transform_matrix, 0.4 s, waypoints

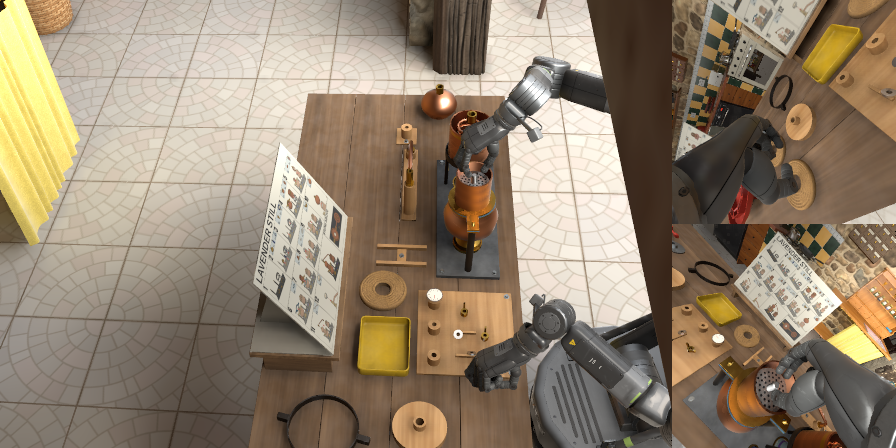R 461 -216 285, 4 1 -100, 99 9 4, 23, tips 15 28 124, 24 66 125, 7 66 126, -10 40 66, -22 40 59. L 518 287 146, 6 34 -94, -99 17 0, 14, tips 17 -27 106, 18 -68 108, 6 -44 74, -10 -40 66, -22 -39 60. Base. Camera 830 1100 1636, -1 -66 -75, -99 8 -5
right matrix: -0.092 0.995 0.040 0.461 0.996 0.092 0.005 -0.216 0.002 0.040 -0.999 0.285; gripper: 0.023; thumb: 0.015 0.028 0.124; index: 0.024 0.066 0.125; middle: 0.007 0.066 0.126; ring: -0.010 0.040 0.066; little: -0.022 0.040 0.059
left matrix: -0.163 -0.985 0.056 0.518 -0.925 0.172 0.338 0.287 -0.342 0.004 -0.940 0.146; gripper: 0.014; thumb: 0.017 -0.027 0.106; index: 0.018 -0.068 0.108; middle: 0.006 -0.044 0.074; ring: -0.010 -0.040 0.066; little: -0.022 -0.039 0.060
base: 0.000 0.000 0.000

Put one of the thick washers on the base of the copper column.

right matrix: -0.091 0.995 0.027 0.438 0.996 0.092 -0.022 -0.177 -0.025 0.025 -0.999 0.312; index: 0.025 0.066 0.125; middle: 0.007 0.065 0.126
left matrix: -0.163 -0.985 0.056 0.518 -0.925 0.172 0.337 0.288 -0.342 0.003 -0.940 0.146; thumb: 0.017 -0.026 0.106; ring: -0.010 -0.041 0.066; little: -0.021 -0.039 0.060
